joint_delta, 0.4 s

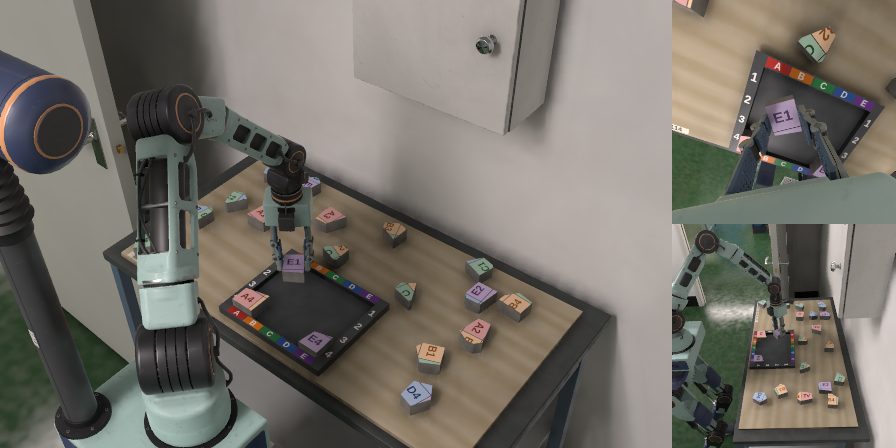R joints -47 41 -31 103 30 43 -36, 488 198 923, 1 1 -100, 60 -80 0, 46. Torso joints 408. Base. Camera -397 -698 2094, 57 50 -65, 64 -77 -3

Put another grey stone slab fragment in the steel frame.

R566507432527558507589494
